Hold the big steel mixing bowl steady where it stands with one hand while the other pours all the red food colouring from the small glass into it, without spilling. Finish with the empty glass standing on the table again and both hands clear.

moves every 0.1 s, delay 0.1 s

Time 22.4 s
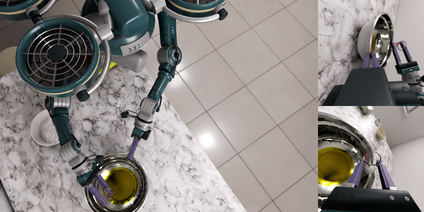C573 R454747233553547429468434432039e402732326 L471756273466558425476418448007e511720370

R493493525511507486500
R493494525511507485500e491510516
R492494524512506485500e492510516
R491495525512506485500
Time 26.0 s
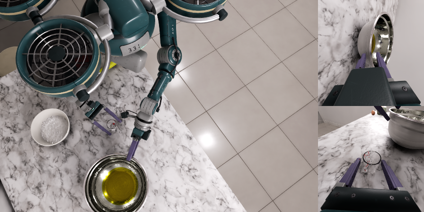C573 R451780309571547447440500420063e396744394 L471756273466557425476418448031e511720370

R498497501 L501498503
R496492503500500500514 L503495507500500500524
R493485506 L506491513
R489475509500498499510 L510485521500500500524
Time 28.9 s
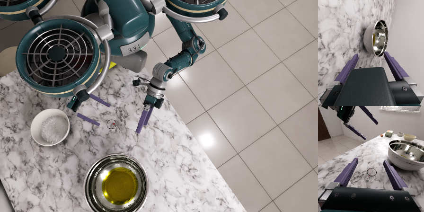C573 R444749316587531461459500409079e383734394 L483739300466557425477418448080e537726384

done
